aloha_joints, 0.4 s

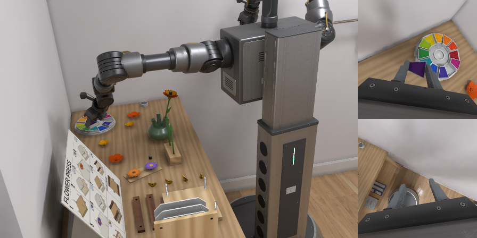R joints 139 20 -110 126 -61 14 -13, 467 -108 364, 37 10 -92, 48 -87 10, 59. L joints 39 100 -75 103 -22 -21 -53, 387 722 86, 51 33 -79, 61 -79 7, 42. Torso joints 675. Base. Camera -1322 848 962, 84 -27 -47, -34 -94 -6
[0.682, 1.753, -1.312, 1.798, -0.386, -0.363, -0.928, 0.38, 2.434, 0.351, -1.915, 2.192, -1.070, 0.241, -0.228, 0.54, 0.675, 0.000, 0.000, 0.000]

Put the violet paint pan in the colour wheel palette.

[0.693, 1.680, -1.238, 1.720, -0.393, -0.163, -1.212, 0.30, 2.434, 0.351, -1.915, 2.192, -1.070, 0.241, -0.228, 0.54, 0.675, 0.000, 0.000, 0.000]
